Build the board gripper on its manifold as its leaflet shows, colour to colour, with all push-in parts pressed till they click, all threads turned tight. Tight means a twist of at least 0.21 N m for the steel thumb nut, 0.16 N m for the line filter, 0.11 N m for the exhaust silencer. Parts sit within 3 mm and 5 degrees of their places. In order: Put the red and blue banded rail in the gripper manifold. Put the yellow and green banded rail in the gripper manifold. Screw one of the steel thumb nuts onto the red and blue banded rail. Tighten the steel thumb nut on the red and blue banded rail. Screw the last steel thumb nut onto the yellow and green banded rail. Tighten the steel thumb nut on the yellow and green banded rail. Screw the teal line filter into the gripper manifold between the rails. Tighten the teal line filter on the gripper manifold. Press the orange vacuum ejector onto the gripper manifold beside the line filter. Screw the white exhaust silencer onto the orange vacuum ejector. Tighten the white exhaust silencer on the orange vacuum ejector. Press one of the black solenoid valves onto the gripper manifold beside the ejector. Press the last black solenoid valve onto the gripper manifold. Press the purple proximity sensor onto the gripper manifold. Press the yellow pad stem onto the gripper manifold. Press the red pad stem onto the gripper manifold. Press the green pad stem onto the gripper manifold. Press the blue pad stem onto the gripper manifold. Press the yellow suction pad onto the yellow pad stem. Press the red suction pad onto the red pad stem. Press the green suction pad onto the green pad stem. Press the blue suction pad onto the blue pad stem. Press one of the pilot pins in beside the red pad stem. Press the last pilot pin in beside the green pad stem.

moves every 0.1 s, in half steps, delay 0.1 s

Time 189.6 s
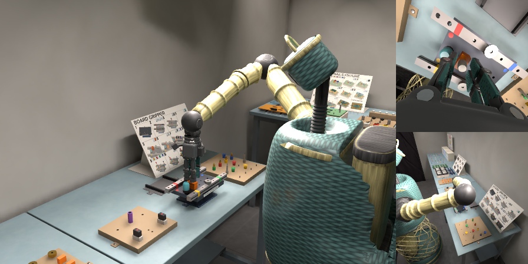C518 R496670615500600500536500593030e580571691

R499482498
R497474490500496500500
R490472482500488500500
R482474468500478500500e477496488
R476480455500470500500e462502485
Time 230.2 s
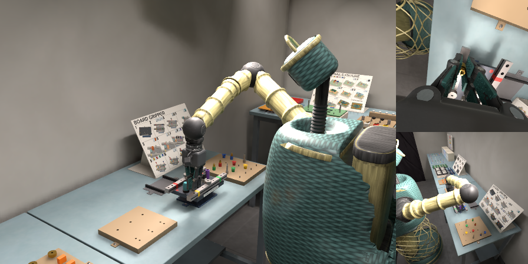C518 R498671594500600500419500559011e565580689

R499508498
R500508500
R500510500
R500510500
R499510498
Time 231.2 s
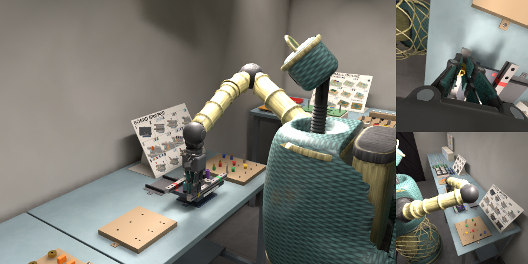C518 R498676594500600500419500559011e563581689

R499514498
R499518498e493518504
R499522498e491522505
R500500500
R499500498
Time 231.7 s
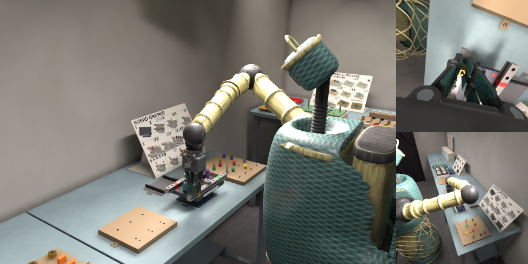C518 R498676594499600500419499559011e563582689

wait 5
R499498498
hold
R499496498
hold
hold
R499498498499500498515
R499500498
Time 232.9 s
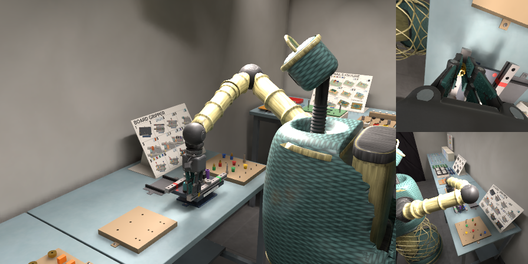C518 R498676594500600500419500559011e563582689

hold
hold
hold
hold
hold
R501484497
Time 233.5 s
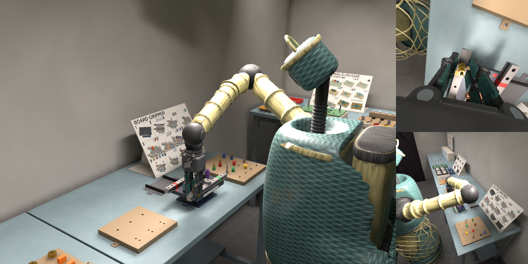C518 R498676594500600500419500559026e563582689

R502466499501500502500
R503448510
R508440525e544482514
R516444552e568494531
R525456580e588504542
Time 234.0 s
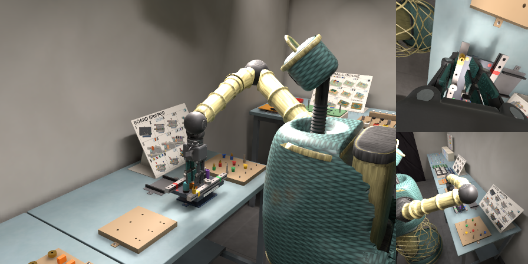C518 R500664598499600500419499559026e569578690

R530470596e598516547
R531484599e598526545
R529496600e596530541
R529504602e595534538
R531508601e592538532
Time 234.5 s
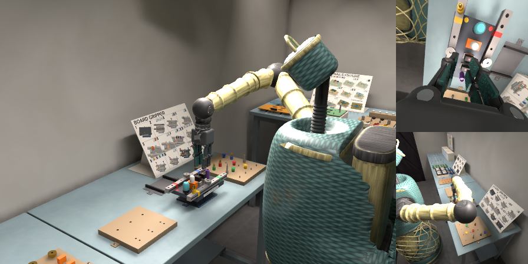C518 R508659624499600499419500559026e595583702

R531512599e588538527
R531516599e587540523
R531520599e583540518
R531522599e580542515
R531524599e574542511
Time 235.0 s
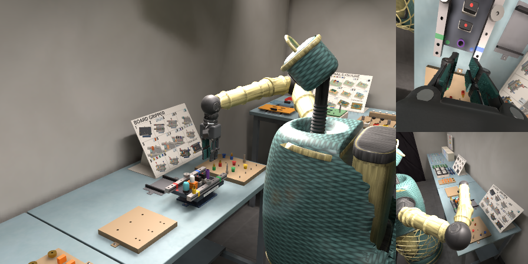C518 R517663652499600499419500559026e620594709

R528526598e569540508
R530530597e566538505
R529532596e564538503
R529534594e557538501
R526540590e548536500
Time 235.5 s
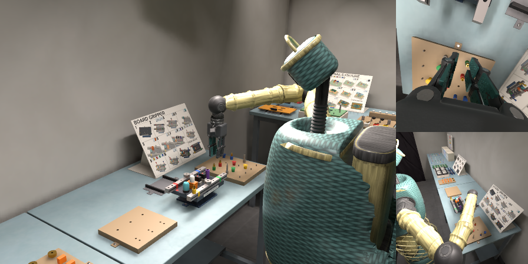C518 R525670679499600499419500559026e640605711

R523542583
R518536559
R511528534
R502516512
R499506503
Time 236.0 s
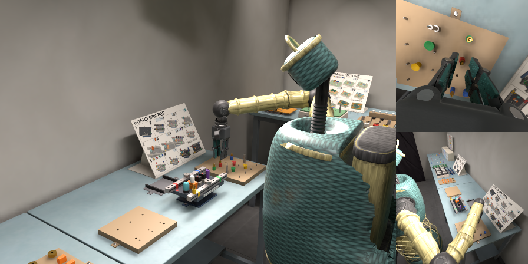C518 R530679695500600499419500559026e650613710

hold
hold
R499512498
R499524498
R502538499
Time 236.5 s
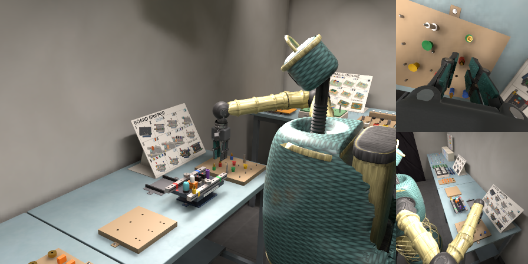C518 R530682695500600500419500559026e649613711

R500542500
R499536498
R499524498
R499512498
hold
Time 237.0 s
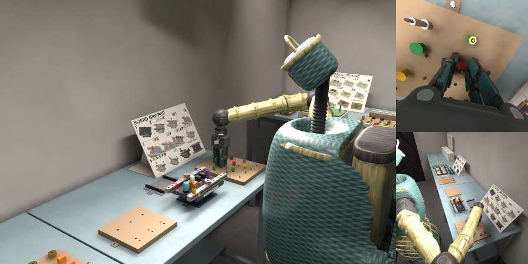C518 R530691695500600500419500559026e648615711

R499500498
R499500498500498500474
hold
R500498500500500500500
hold
hold
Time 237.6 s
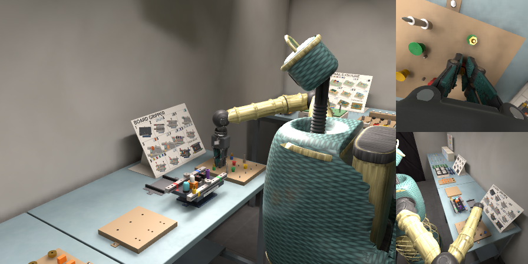C518 R530691695500600500419500558011e648615711

hold
R499484498e500504500
R499466496
R495452489
R484442476
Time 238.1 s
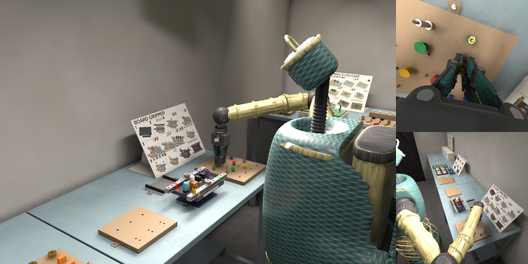C518 R530686695499600500419500558011e649615711

R471442454
R458446433
R451456421e432464502
R447464418e427468501
R447472416e424464498
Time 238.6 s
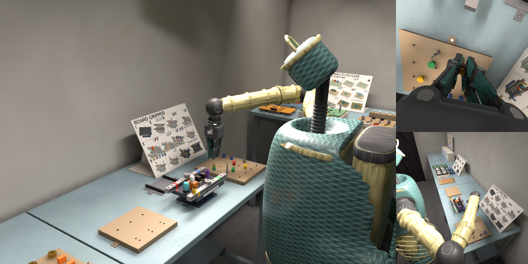C518 R520672679500600500419500558011e638606711

R447476416e419462494
R446480414e415464491
R444482413e412466487
R444486413e412470485
R444488415e410468480
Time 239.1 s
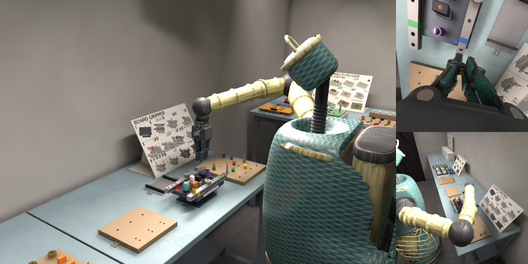C518 R505666656500600500419500558011e615596709

R444490415e409470476
R446492412e408474472
R446496412e409478469
R444498413e408480466
R444502413e409482461
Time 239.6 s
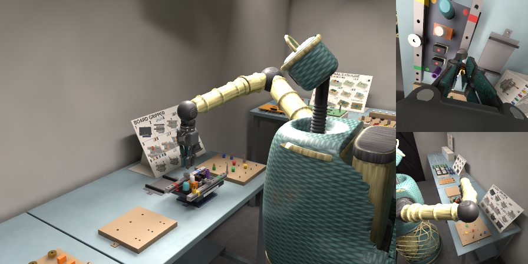C518 R490665632500600500419500558011e589588702

R446506414e410486459
R451510421e419494460
R458516433e430498463
R472522458e453506477
R488524481
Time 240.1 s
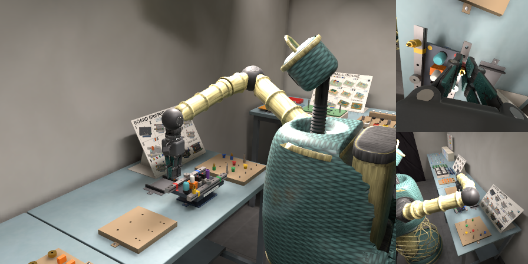C518 R477668611500600500419500558011e565584691

hold
R500504500
R500500500
hold
hold
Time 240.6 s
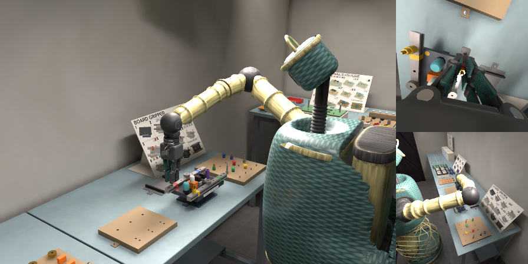C518 R476670610500600500419500558011e562586690

hold
hold
R502500499
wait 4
R498502501
R498506501
R500508500
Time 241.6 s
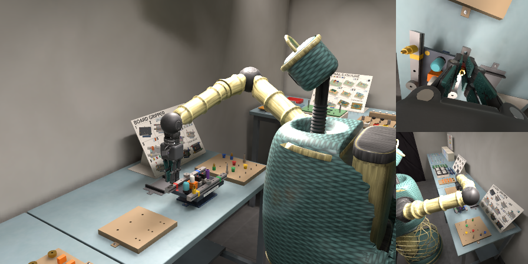C518 R476671610500600500419500558011e562586690

R500510500
R500510500
R500510500
R500510500
R500510500
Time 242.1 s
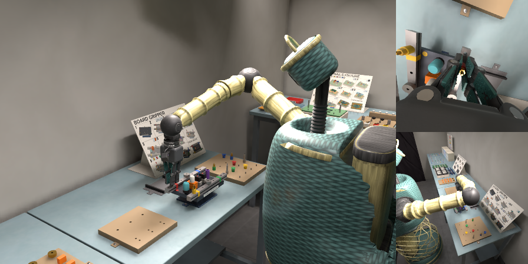C518 R476673610499600500419500558011e562587690

R500510500
R502510499
R502508499
R500510500e497510503
R500514500
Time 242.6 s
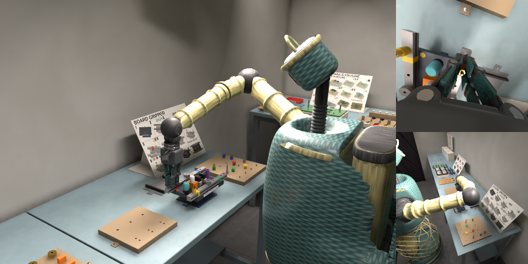C518 R476675611499600500419500558011e561587690

R500518500
R500522500
R502526499
R502530499
R500502500
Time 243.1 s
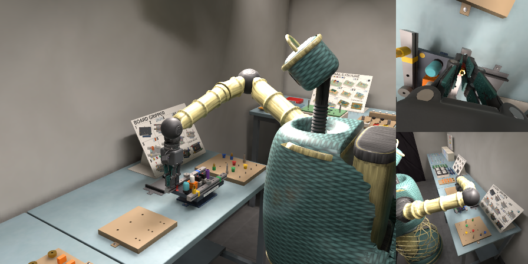C518 R476676611499600500419499558011e561588691

hold
hold
hold
hold
hold
R502498499
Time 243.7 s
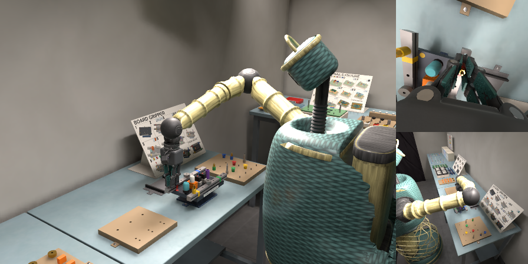C518 R476676611499600500419500558011e561587690

R502496499
hold
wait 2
R502496499499500498515
R502498499
hold
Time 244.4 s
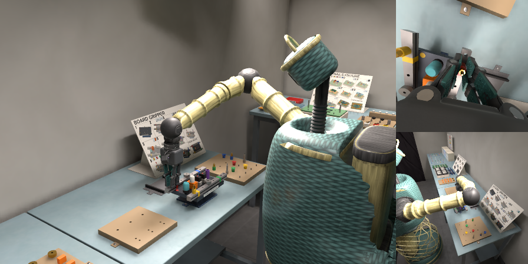C518 R476676610500600499419500558021e561587690

hold
hold
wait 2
R500482500
R504462505e516486504
R516444524501500502500e537482512
